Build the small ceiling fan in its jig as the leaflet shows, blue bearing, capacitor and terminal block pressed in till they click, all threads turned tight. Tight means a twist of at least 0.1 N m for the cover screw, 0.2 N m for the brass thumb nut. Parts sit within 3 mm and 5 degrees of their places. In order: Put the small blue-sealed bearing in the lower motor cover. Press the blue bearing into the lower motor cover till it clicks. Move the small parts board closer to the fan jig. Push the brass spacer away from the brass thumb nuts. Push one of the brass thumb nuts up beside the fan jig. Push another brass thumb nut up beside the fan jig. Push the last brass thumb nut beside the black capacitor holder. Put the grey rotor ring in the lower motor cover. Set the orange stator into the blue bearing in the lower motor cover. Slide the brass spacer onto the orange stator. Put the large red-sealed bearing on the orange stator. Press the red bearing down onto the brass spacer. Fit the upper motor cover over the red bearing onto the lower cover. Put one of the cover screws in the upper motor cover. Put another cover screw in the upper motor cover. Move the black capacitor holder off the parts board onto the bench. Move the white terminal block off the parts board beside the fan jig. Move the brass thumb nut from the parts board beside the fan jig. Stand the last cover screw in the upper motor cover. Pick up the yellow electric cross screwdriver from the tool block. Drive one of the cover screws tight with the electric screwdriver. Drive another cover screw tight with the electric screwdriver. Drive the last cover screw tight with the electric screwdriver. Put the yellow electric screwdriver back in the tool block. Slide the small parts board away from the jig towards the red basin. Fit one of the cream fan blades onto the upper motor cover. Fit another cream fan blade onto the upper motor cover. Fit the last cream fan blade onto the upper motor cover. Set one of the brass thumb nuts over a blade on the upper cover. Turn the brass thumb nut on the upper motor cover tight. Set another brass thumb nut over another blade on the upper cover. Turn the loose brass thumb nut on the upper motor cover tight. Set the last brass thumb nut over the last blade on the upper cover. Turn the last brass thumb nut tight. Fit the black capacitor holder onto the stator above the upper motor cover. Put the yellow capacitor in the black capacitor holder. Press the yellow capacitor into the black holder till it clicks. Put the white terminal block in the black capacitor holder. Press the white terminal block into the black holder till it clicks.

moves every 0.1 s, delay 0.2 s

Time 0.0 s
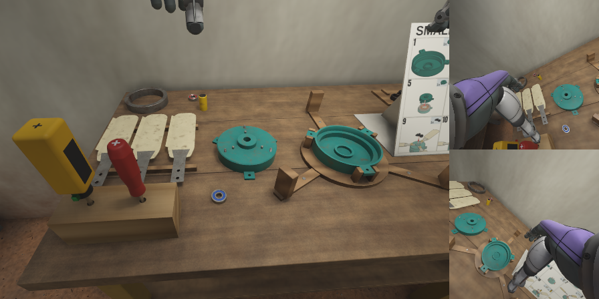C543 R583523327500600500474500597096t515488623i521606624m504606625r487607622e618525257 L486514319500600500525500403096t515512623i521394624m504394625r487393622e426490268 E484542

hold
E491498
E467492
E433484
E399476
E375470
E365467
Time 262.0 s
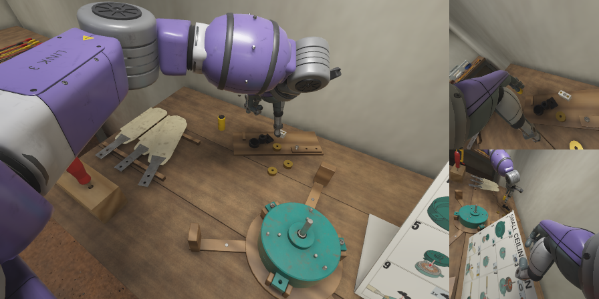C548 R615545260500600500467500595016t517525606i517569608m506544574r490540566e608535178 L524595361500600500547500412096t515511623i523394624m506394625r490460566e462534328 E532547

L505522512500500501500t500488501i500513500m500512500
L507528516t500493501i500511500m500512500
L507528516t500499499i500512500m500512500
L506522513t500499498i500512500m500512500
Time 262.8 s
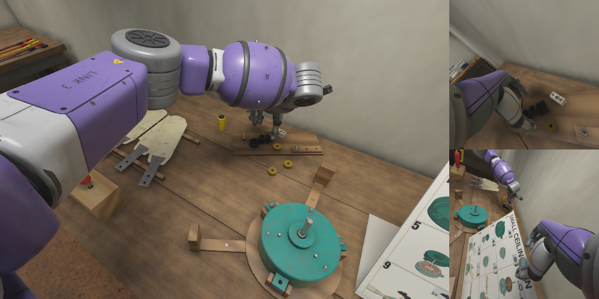C548 R615545260500600500468500595016t517525606i517569608m506544574r490540566e608535178 L527609369499600500547500412057t515494625i524423625m506421625r490460566e469542326 E532547

Lt500498500m500502500
Lt500498499i500503499m500504499r500500498
Lt500497500i500501500m500501500r499500500
Lt500497500i500501500m500501500r500499500
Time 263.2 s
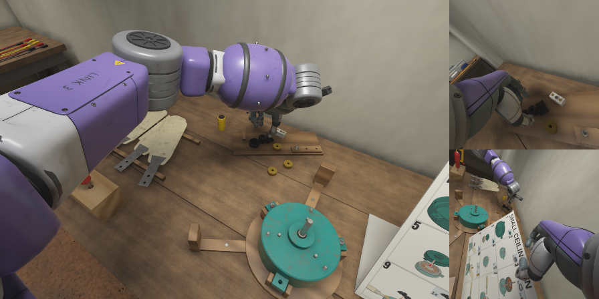C548 R615545260500600500467500595016t517525606i517569608m506543574r490540566e608535178 L527610369500600500547500412040t515483625i524428625m506427625r490460566e469543326 E532547

Lt500496500i500501500m500501500r500499499
Lt500499500i500499500m500499500r500500501
Lt500498500
L500504500
L500511500500501500500
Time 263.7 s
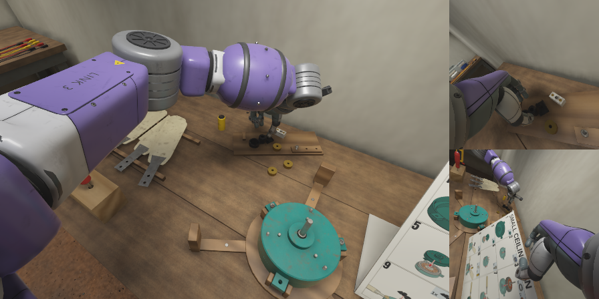C548 R615545260500600500467500595016t517525606i517569608m506544574r490540566e608535178 L527609369500600500547500412036t515480624i524429625m506429625r490459565e469543326 E532547

L500517499
L500518499
L501515500e503505497
L500511500e503503498
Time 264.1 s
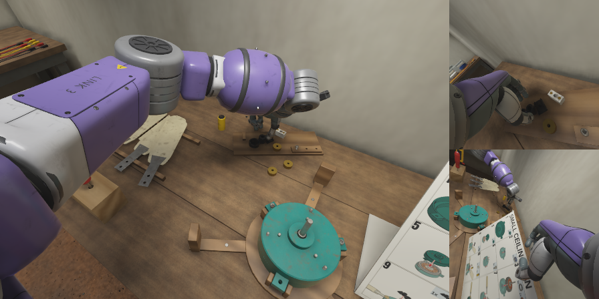C548 R615545260500600500467500595016t517525606i517569608m506544574r490540566e608535178 L527613369500600500546500411036t515479624i524428625m506428625r490460566e469545325 E532547

L500507500e501501499
hold
hold
hold
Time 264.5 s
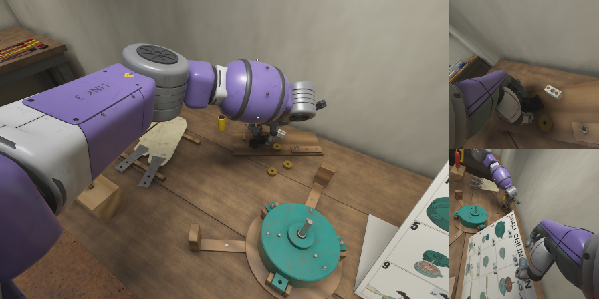C548 R615546260500600500467500595016t517525606i517569608m506543574r490540566e608535178 L527619369500600500546500411036t515479624i524428625m506428625r490460566e470547325 E532547

Lt500494500i500506500m500506500
Lt500489500i500511500m500512500
Lt500489500i500512500m500512500
Lt500497499i500501499m500501499r500500499
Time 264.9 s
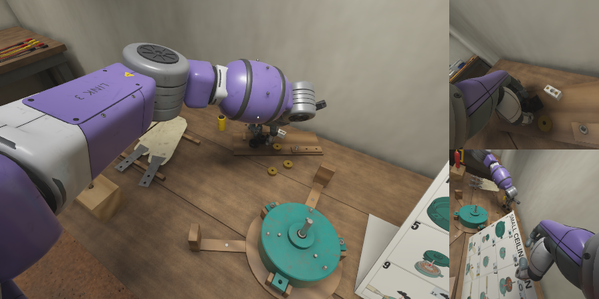C548 R615546260500600500468500595016t517525606i517569608m506543574r490540566e608535178 L527619369500600500546500411034t515478624i524429625m506429625r490460566e470547325 E532547

Lt500493498i499502499m500502498r500500498
Lt501488496i499504498m500504497r500500497
Lt501487497i499506499m500506498r500500497
Lt501489497m500506498r500500497
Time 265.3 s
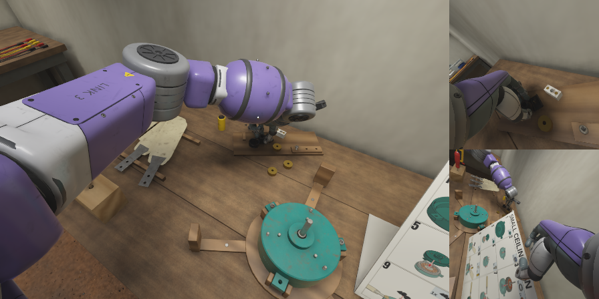C548 R615546260500600500467500595016t517525606i517569608m506544574r490540566e608535178 L527619369500600500546500411017t515469624i524437625m506437625r490460566e470547325 E532547

Lr500500497
Lt500492497r500500497
Lt500494498i500504499m500505499r500499497
L500497500r500499497
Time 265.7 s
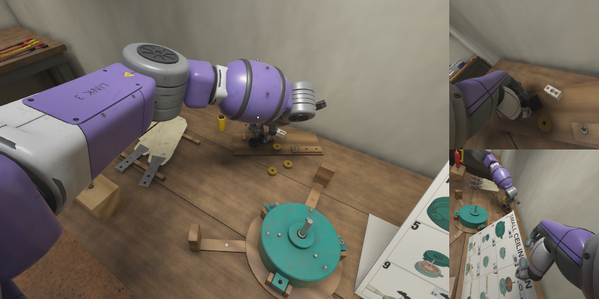C548 R615546260500600500467500595016t517525606i517569608m506544574r490540566e608535178 L527619369500600500546500411014t516467624i523438625m506437625r490460562e470547325 E532547

L500492500m500504499r500499497
L496487497500499499500i499503499
L490483493500497499500
L479487485500492500500r500499499
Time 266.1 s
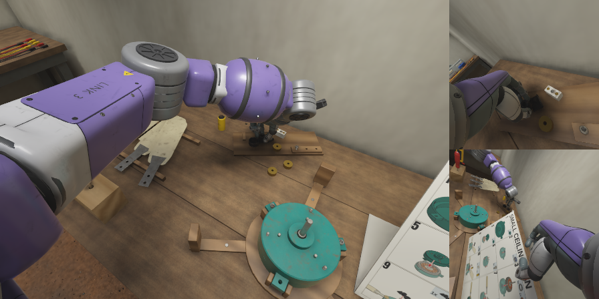C548 R615546260500600500467500595016t517525606i517569608m506544574r490540566e608535178 L527617369500600500546500411015t515468624i524438625m506438625r490459558e470546325 E532547

L466497476500488500500
L458506470500485501500e468500503
L455507469500484501500t501490498i499504499m499505498r500499499
L456507470499484500500t501489497i499505498m499506497
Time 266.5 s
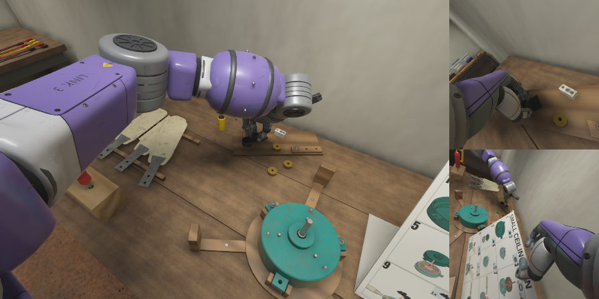C548 R615546260500600500467500595016t517525606i517569608m506544574r490540566e608535178 L519613363501600500555500416015t515468624i523438625m506438625r490458556e461544327 E532547

L457507470499485500500
L465506476499488501500t501488496i499506498m500507497
L475504482499491501500
L487506490499495500500
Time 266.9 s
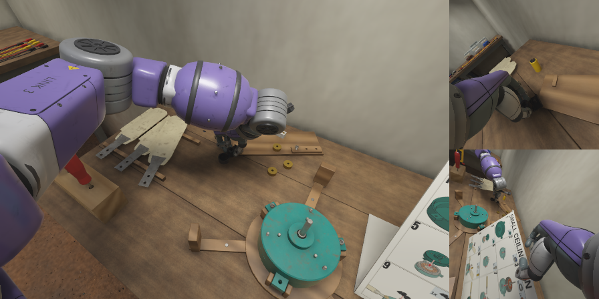C548 R615546260500600500467500595016t517525606i517569608m506544574r490540566e608535178 L501615351501600501572500430014t515467624i523439625m506438625r490457555e447546327 E532547

L495509496t500492498i500504499m500504499
L499511499e503502500
L500510500500500501500
L500506500m500505498
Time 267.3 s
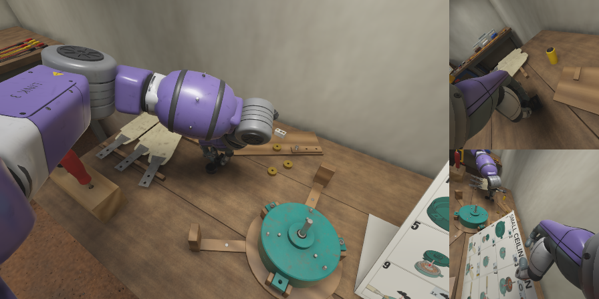C548 R615546260500600500468500595016t517525606i517569608m506544574r490540566e608535178 L493618346501600500578500437014t515467624i523438625m506438625r490457555e442548326 E532547

L500503500
hold
hold
Lt501492498
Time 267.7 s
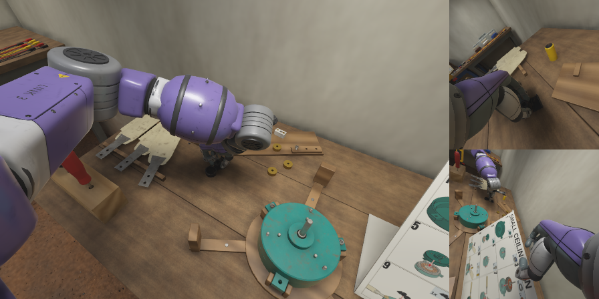C548 R615546260500600500467500595016t517525606i517569608m506544574r490540566e608535178 L493621346500600500578500437015t515468624i524439625m506438625r490457555e443548326 E532547

Lt501496499i500502500m500502499
Lt500501500i500499500m500499500
hold
Lt500502500i500498500m500498500
Lt500502500i500498500m500498500
Lt500503500i500496500m500497500
Lt500508500i500492500m500493500r500502504
Lm500493500r500501505
Lr500501506
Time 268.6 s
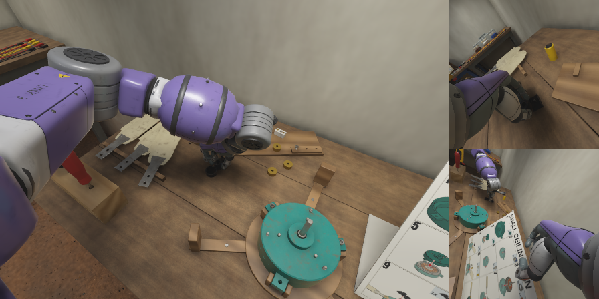C548 R615546260500600500467500595016t517525606i517569608m506544574r490540566e608535178 L493621346500600500578500437021t515471624i524436625m506435625r490457555e443548326 E532547

Li500498500r500501506
hold
Lr500501504
L500497500
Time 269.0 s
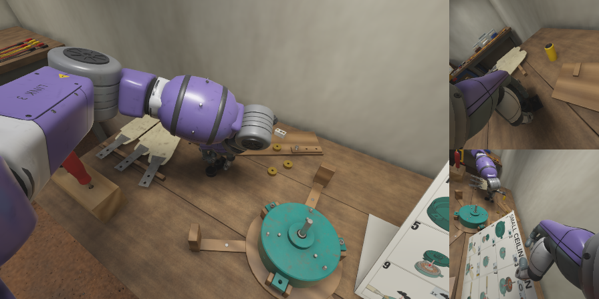C548 R615546260500600500467500595016t517525606i517569608m506544574r490540566e608535178 L493621346500600500578500437035t515478624i524429625m506428625r490459562e443548326 E532547

L500492500
L500489500
L500489500
L500491500
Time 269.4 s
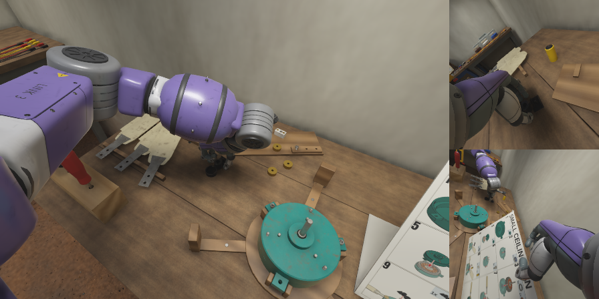C548 R615546260500600500467500595016t517525606i517569608m506543574r490540566e608535178 L493619346500600500577500437035t515478624i524428625m506428625r490460566e443548326 E532547

hold
hold
hold
Li500499501
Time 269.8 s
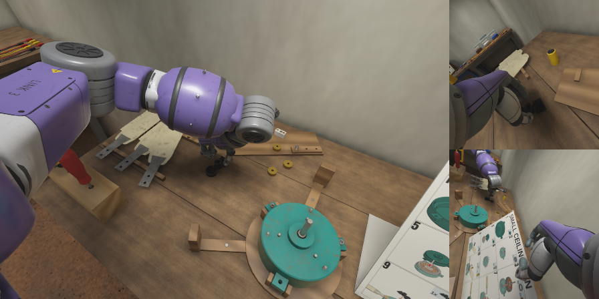C548 R615546260500600500467500595016t517525606i517569608m506543574r490540566e608535178 L493616346500600500578500437035t515478624i524428625m506428625r490460566e442546327 E532547

Lt500505501i499494502m500505498
Lt500515502i497483502m499520485
Lt500526501i494474500m499525468
Lt500528498i493474497m500521456
Lt500519497i494484496m501510469
hold
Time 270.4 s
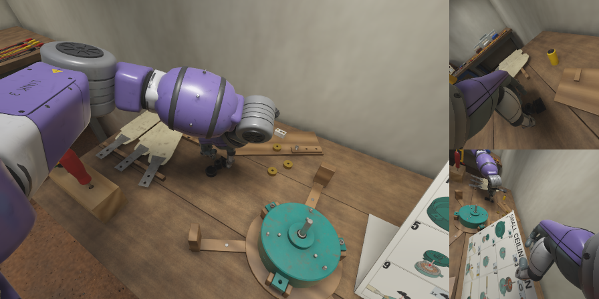C548 R615546260500600500467500595016t517525606i517569608m506544574r490540566e608535178 L493616346500600500578500437049t515493626i521411628m505447609r490460566e442546327 E532547

Lm501501494
Lm500499496
L501500501t500497501i500503501m500499497
L507499505501500499500t500491501i500509500
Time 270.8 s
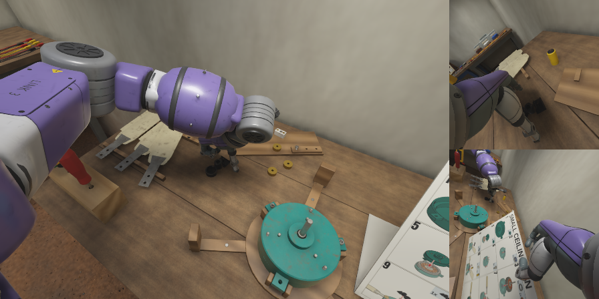C548 R615546260500600500467500595016t517525606i517569608m506544574r490540566e608535178 L493616346500600500578500437069t515511623i515398625m506457577r490460566e442546327 E532547

L516498510503500498500t500489501i500511500
L527497517504500496500t500488500i500510499
L534497521505501496500t500489500i500510500e527498502
L538496524506501495500t500488500i500513500e531497501
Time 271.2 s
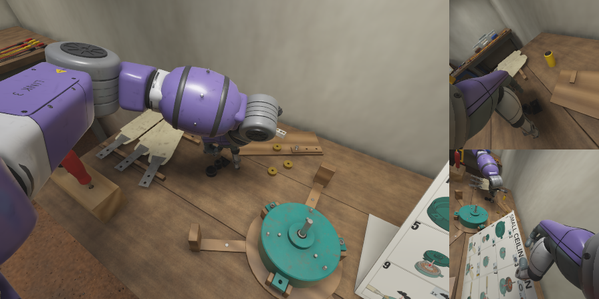C548 R615546260500600500468500595016t517525606i517569608m506544574r490540566e608535178 L497615348501600502578500437057t515503625i515407626m506456574r490460566e445547327 E532547

L540495526506501495500t500487500i500511500e534498500
L541495526506501495500t500490500i500505500
L541496526507501495500t501500500i500502500
L542495526507501494500t500496499i500507499m500500499r500500499
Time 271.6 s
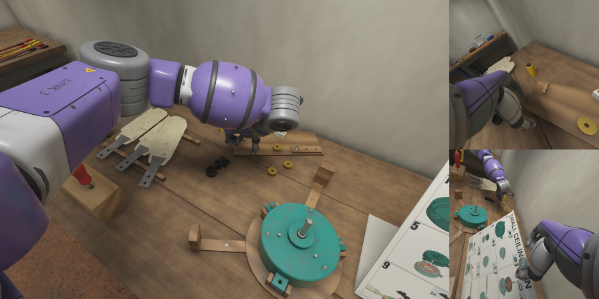C548 R615546260500600500467500595016t517525606i517569608m506544574r490540566e608535178 L512614358508599509577500436035t515489625i515421625m506456574r490460566e457546327 E532547

L541496526507501494500t500498500i500501500m500501500r501500500
L539496524506501495500t500496500i500504500m500501500
L535497522506501495500t500499500i500497500m500500501e535500489
L527497517505501496500i500498500
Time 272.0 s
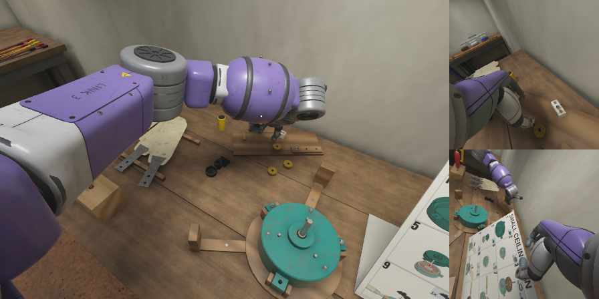C548 R615546260500600500468500595016t517525606i517569608m506544574r490540566e608535178 L530612368515597517576500435027t515484624i515426625m506456574r490460566e472547324 E532547

L517498512r499500500
L508500506502500499500
hold
L500500500
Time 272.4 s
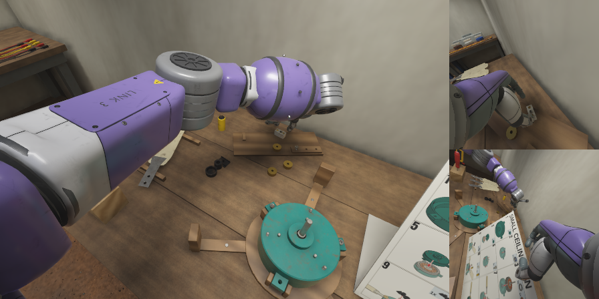C548 R615546260500600500467500595016t517525606i517569608m506544574r490540566e608535178 L542611376520595522575500434027t515482624i515424625m506457575r490460566e484548320 E532547

hold
hold
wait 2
L500507500
L501514499
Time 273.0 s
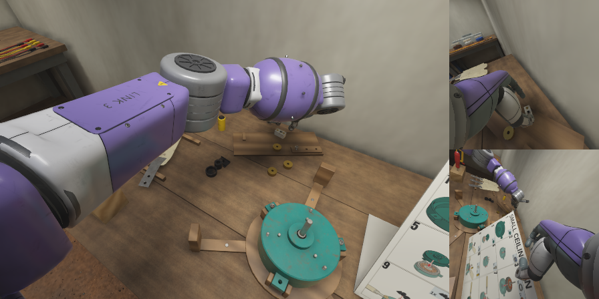C548 R615546260500600500467500595016t517525606i517569608m506544574r490540566e608535178 L542611376520595524576500434028t515482624i515424625m506457575r490460566e485548320 E532547

L501517499
L501515499
L500512500
L500510500
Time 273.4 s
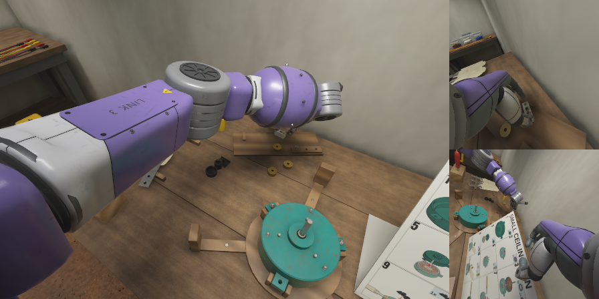C548 R615546260500600500468500595016t517525606i517569608m506544574r490540566e608535178 L543616376520595524576500435028t515482624i515424625m506457575r490460566e486551318 E532547

hold
L500502500
hold
Lt500495500i500505500
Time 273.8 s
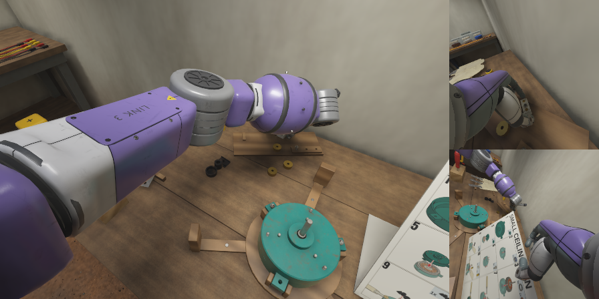C548 R615546260500600500467500595016t517525606i517569608m506543574r490540566e608535178 L543620376520595524576500434028t515482624i515424625m506457575r490460566e487553317 E532547

Lt500489500i500511500
Lt500497500i500503500m500500499
Lt500493499i500507499m500500497r500500498
Lt501490498i501510498r500500497
Li501510498m500500497
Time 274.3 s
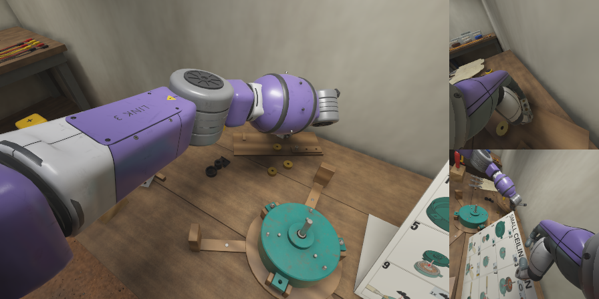C548 R615546260500600500467500595016t517525606i517569608m506543574r490540566e608535178 L543620376520595524576500434019t515477624i515429625m506457574r490460566e487553317 E532547

Lt501489498i502510498m500500497r500500497
Lt500488498i501510498m500500497r500500497
Lm500500497
Lm500500497r500499497
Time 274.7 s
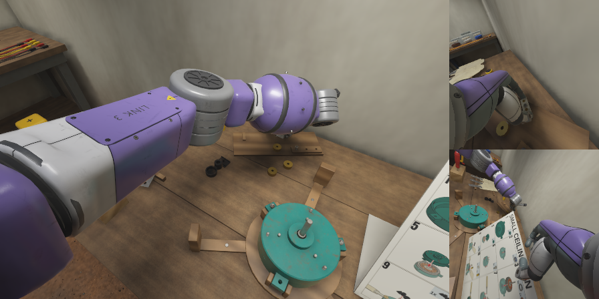C548 R615546260500600500467500595016t517525606i517569608m506544574r490540566e608535178 L543620376520595524576500434017t515475624i516431625m506456570r490460562e487553317 E532547

hold
L500497500t501490497i501511497m500500497r500499497
L500493500
L498487498499502500500m500500497r500499498
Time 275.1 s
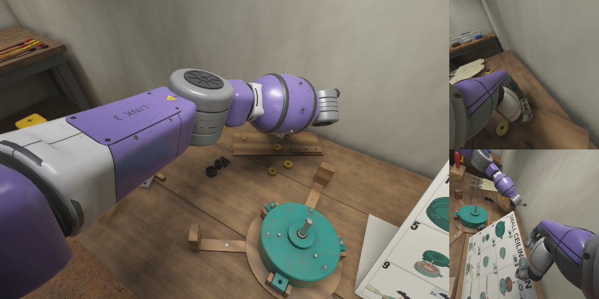C548 R615546260500600500467500595016t517525606i517569608m506543574r490540566e608535178 L543620376520595524576500434016t515475624i515430625m506456567r490459559e487553317 E532547

L494482493499504500500
L487484486500508500500e465486517
L479492477500514500500t501489498i502510498m500499499r500499499e451488518
L473499470500517500500e446491515
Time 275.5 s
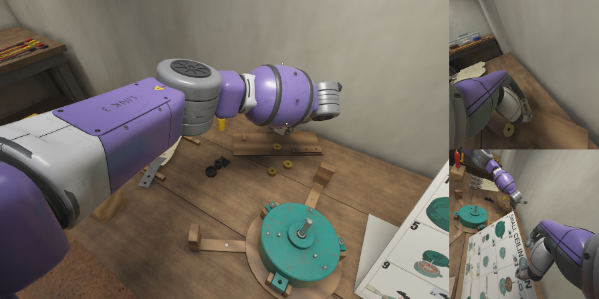C548 R615546260500600500467500595016t517525606i517569608m506543574r490540566e608535178 L541614374522595522573500431017t515475624i515431625m506456563r490458556e483550320 E532547

L470500467500519500500e445492511
L470501466500519500500e448494507
L471501467499519500500e451495503
L471501466499519500500e453496499
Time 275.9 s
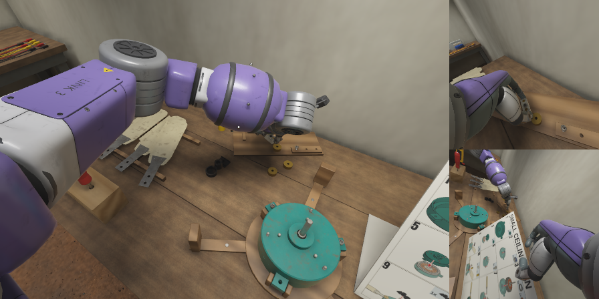C548 R615546260500600500467500595016t517525606i517569608m506544574r490540566e608535178 L530613362527595517554500416017t515475624i515431625m506455563r490457556e462546327 E532547

L472500467499519500500e455496496
L472501467500519500500e456495494
L471501467500519500500e456496491
L472500468499519500500e457496488
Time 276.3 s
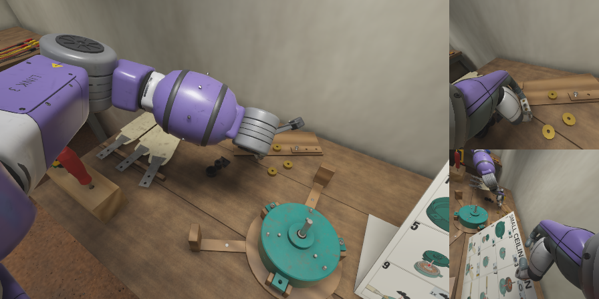C548 R615546260500600500467500595016t517525606i517569608m506543574r490540566e608535178 L518613348530595509529500404017t515475624i515431625m506455563r490457556e443544327 E532547

L472501467499519500500e457494486
L475504470500517500500
L479510474500515500500
L484517481499511500500
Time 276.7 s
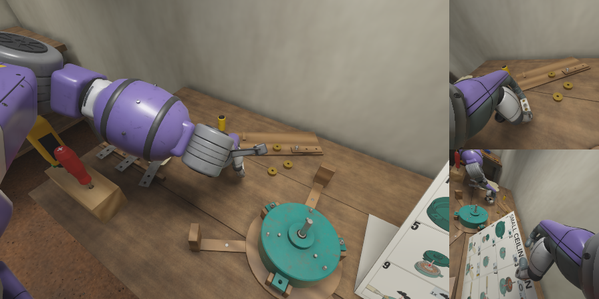C548 R615546260500600500467500595016t517525606i517569608m506544574r490540566e608535178 L506613334532595501503500400017t515475624i515431625m506455563r490457556e424542323 E532547

L492519491
L498518498
L500514501
L501508501
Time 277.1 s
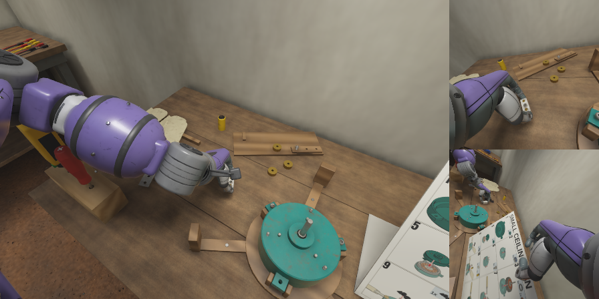C548 R615546260500600500468500595016t517525606i517569608m506544574r490540566e608535178 L501619327532595497490500401017t515475624i515431625m506455563r490457556e415544318 E532547

hold
L500501500
hold
hold
Lt501494499i501505499
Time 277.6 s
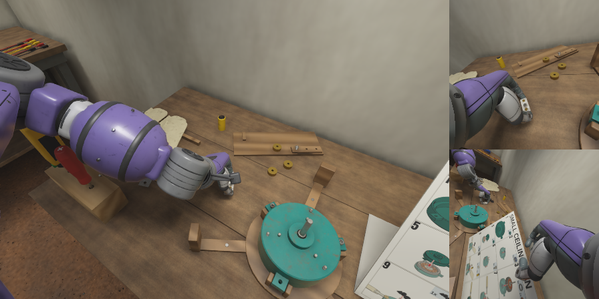C548 R615546260500600500467500595016t517525606i517569608m506544574r490540566e608535178 L501622328532595497490500401017t515475624i515431625m506455563r490457556e416545319 E532547

Lt499500500i500501500
Lt500501500i500499500
Lt500502500i500498500
Lt500502500i500498500
Lt500503500i500497500
Lt500505500i500496500m500501504r500502504
Lm500502507r500503506
Lt500503500m500502507r500503507
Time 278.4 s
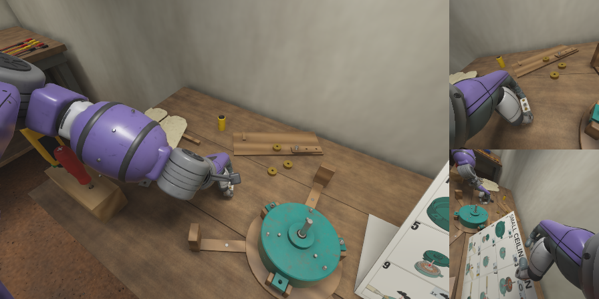C548 R615546260500600500467500595016t517525606i517569608m506544574r490540566e608535178 L501622328532595497490500400023t515479624i515427625m506455563r490457556e416545319 E532547

Lm500500506r500501506
L500497500i500499500m500499505
L500492500r500500503
L500488500
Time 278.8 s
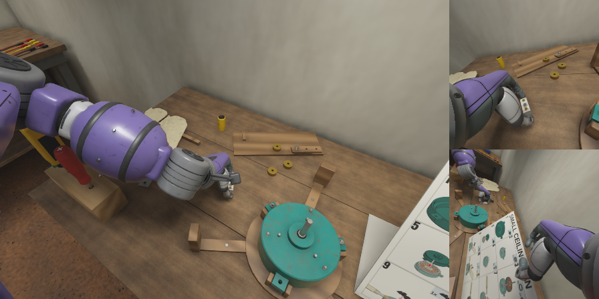C548 R615546260500600500467500595016t517525606i517569608m506544574r490540566e608535178 L501622328532595497490500400026t515482624i515424625m506457571r490460564e416545319 E532547

L500488500
L500491500
hold
hold
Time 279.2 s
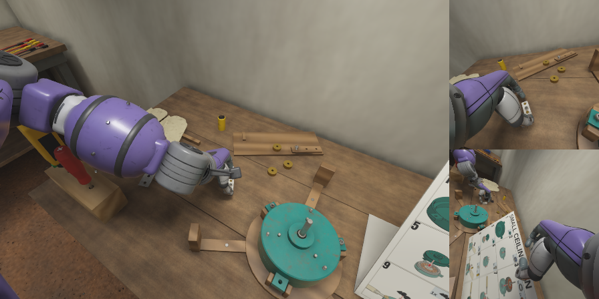C548 R615546260500600500467500595016t517525606i517569608m506544574r490540566e608535178 L501617328532595497490500401027t515482624i515424625m506456574r490460566e415544318 E532547

hold
L502492502501500501500t500495500i499505500
L507484507501500502500e507490505
L520486518500499505500t500499500i500501500e524489514
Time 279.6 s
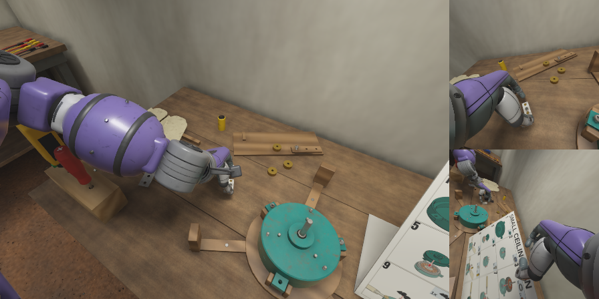C548 R615546260500600500467500595016t517525606i517569608m506544574r490540566e608535178 L501617328532595497490500400027t515482624i515424625m506456574r490460566e414543318 E532547

L532493529500498508500t501495499i501505499r500500499e542490521
L539499535500498510500t500499500i500501500r500499500
L540499537501497510500t500498500i500503500
L541499537501497510500t500494499i500507499m500500498r500500498
